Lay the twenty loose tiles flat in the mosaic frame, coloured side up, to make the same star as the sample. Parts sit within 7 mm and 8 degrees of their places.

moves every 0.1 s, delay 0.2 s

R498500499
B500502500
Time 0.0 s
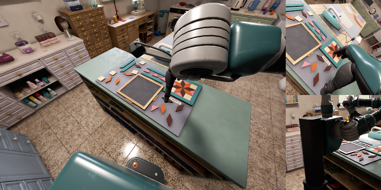C552 R523565311499600500535500594096t515488623i521606624m504606625r487607622l472604602e595525273 E520552

B501506499
B502511497
B504518495
B505524494
B507530493
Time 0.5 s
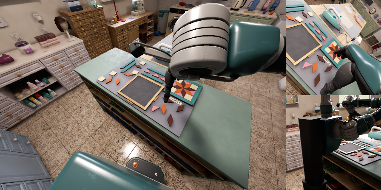C552 R522566311499600500535500594096t515488623i521606624m504606625r487607622l472604602e594525274 E520552

B508535492
B509541491
B509545489
B510550488
B511554487
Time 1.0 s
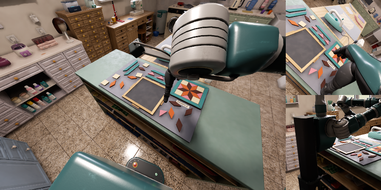C552 R522566311499600500535500594096t515488623i521606624m504606625r487607622l472604602e595525274 E520552

B513558486
B514562485
R499500500 B514565484
B514568484
B515570483
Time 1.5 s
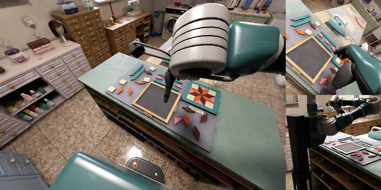C552 R522566311499600500535500594096t515488623i521606624m504606625r487607622l472604602e595525274 E520552

B516572483
B516573482
B516574482
B516575482
B516575482
